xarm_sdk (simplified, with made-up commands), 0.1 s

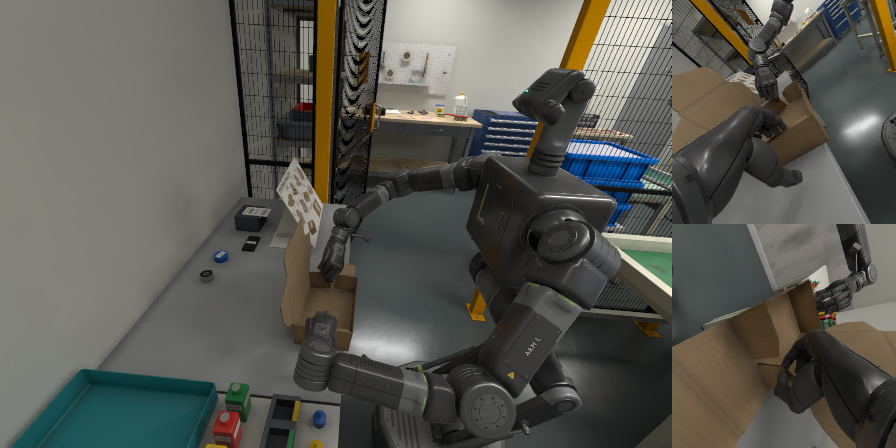R 505 -79 852, 46 9 -88, -19 98 0, 0, tips 18 35 107, 19 51 109, 7 45 63, -10 43 56, -22 42 51. L 472 190 874, 1 -38 -93, 2 93 -37, 71, tips 15 -4 125, 21 -91 126, 4 -89 126, -12 -91 122, -27 -91 109. Base. Camera 451 715 1523, 3 -87 -49, -100 -6 5
right.set_servo_cartesian([505.1, -79.4, 851.9, -179.9, 28.1, -169.2])
right.set_gripper_position(0)
right.move_thumb(17.8, 35.5, 106.7)
right.move_index(19.1, 50.8, 108.8)
right.move_middle(6.7, 45.1, 62.7)
right.move_ring(-9.9, 42.9, 55.8)
right.move_little(-21.8, 42.0, 50.7)
left.set_servo_cartesian([471.7, 189.7, 874.2, -158.0, 1.3, 179.1])
left.set_gripper_position(630)
left.move_thumb(14.8, -3.9, 124.7)
left.move_index(20.9, -90.9, 125.7)
left.move_middle(3.7, -89.0, 126.2)
left.move_ring(-12.2, -90.8, 122.2)
left.move_little(-27.0, -90.6, 108.7)
base.move(0.0, 0.0, 0.0)

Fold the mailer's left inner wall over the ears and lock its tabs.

right.set_servo_cartesian([506.8, -80.0, 857.9, -179.9, 28.1, -169.3])
right.set_gripper_position(4)
right.move_thumb(18.0, 34.0, 106.5)
right.move_index(19.2, 52.0, 109.2)
right.move_middle(6.7, 44.3, 63.3)
right.move_ring(-10.0, 43.2, 55.7)
right.move_little(-21.0, 41.1, 51.3)
left.set_servo_cartesian([471.0, 187.8, 866.8, -160.1, 0.3, 179.1])
left.set_gripper_position(807)
left.move_thumb(14.8, 4.7, 124.6)
left.move_index(20.9, -99.0, 125.6)
left.move_middle(2.7, -105.0, 127.2)
left.move_ring(-12.2, -98.5, 121.1)
left.move_little(-28.0, -98.6, 105.7)
base.move(0.1, -0.1, 0.0)
